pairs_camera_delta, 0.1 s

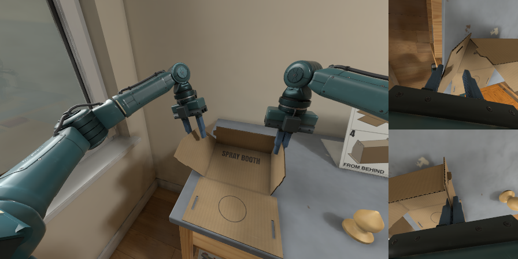R 248 60 447, -4 91 42, 94 18 -30, 2. L 9 18 537, 29 92 27, 81 -8 -58, 43. Base. Camera 398, 0 -86 -52

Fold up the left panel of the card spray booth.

R: position x=-2 y=+0 z=+1 rotation rx=+0.9 ry=+0.1 rz=+0.1 grip=-2 | L: position x=+18 y=-6 z=-18 rotation rx=+1.6 ry=-4.3 rz=+2.7 grip=-13 | base forward=+0 left=+0 turn_left=+0.0
